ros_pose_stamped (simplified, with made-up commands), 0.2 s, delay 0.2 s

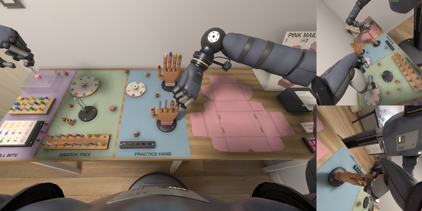R 414 -68 194, 4 55 -84, -100 7 0, 5, tips 18 32 106, 18 61 108, 7 44 67, -10 41 59, -22 40 53. L 440 409 323, 0 0 -100, -9 100 0, 14, tips 17 -26 106, 17 -68 108, 7 -44 74, -10 -40 66, -21 -39 60. Base. Head 0 56. Camera 121 0 591, 56 0 -83, 0 -100 0
right_pose: {position: {x: 0.4140, y: -0.0683, z: 0.1937}, orientation: {x: -0.654, y: 0.700, z: 0.194, w: 0.211}}
right_gripper: {position: 0.0053}
right_thumb: {thumb_x: 0.0177, thumb_y: 0.0320, thumb_z: 0.1061}
right_index: {index_x: 0.0184, index_y: 0.0609, index_z: 0.1078}
right_middle: {middle_x: 0.0067, middle_y: 0.0437, middle_z: 0.0669}
right_ring: {ring_x: -0.0103, ring_y: 0.0413, ring_z: 0.0588}
right_little: {little_x: -0.0217, little_y: 0.0403, little_z: 0.0535}
left_pose: {position: {x: 0.4400, y: 0.4094, z: 0.3235}, orientation: {x: -0.044, y: 0.999, z: -0.001, w: 0.002}}
left_gripper: {position: 0.0144}
left_thumb: {thumb_x: 0.0172, thumb_y: -0.0261, thumb_z: 0.1062}
left_index: {index_x: 0.0172, index_y: -0.0676, index_z: 0.1076}
left_middle: {middle_x: 0.0066, middle_y: -0.0435, middle_z: 0.0741}
left_ring: {ring_x: -0.0098, ring_y: -0.0400, ring_z: 0.0658}
left_little: {little_x: -0.0211, little_y: -0.0389, little_z: 0.0596}
base: {forward: 0.0000, left: 0.0000, turn_left: 0.000}
head: {pan: -0.002, tilt: 0.978}

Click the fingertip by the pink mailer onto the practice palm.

right_pose: {position: {x: 0.4143, y: -0.0684, z: 0.1852}, orientation: {x: -0.639, y: 0.715, z: 0.187, w: 0.212}}
right_gripper: {position: 0.0021}
right_thumb: {thumb_x: 0.0177, thumb_y: 0.0336, thumb_z: 0.1051}
right_index: {index_x: 0.0190, index_y: 0.0572, index_z: 0.1063}
right_middle: {middle_x: 0.0067, middle_y: 0.0437, middle_z: 0.0668}
right_ring: {ring_x: -0.0105, ring_y: 0.0414, ring_z: 0.0587}
right_little: {little_x: -0.0213, little_y: 0.0403, little_z: 0.0534}
left_pose: {position: {x: 0.4401, y: 0.4094, z: 0.3234}, orientation: {x: -0.044, y: 0.999, z: -0.001, w: 0.002}}
left_gripper: {position: 0.0145}
left_thumb: {thumb_x: 0.0171, thumb_y: -0.0266, thumb_z: 0.1062}
left_index: {index_x: 0.0171, index_y: -0.0676, index_z: 0.1075}
left_middle: {middle_x: 0.0066, middle_y: -0.0436, middle_z: 0.0742}
left_ring: {ring_x: -0.0099, ring_y: -0.0399, ring_z: 0.0657}
left_little: {little_x: -0.0209, little_y: -0.0389, little_z: 0.0597}
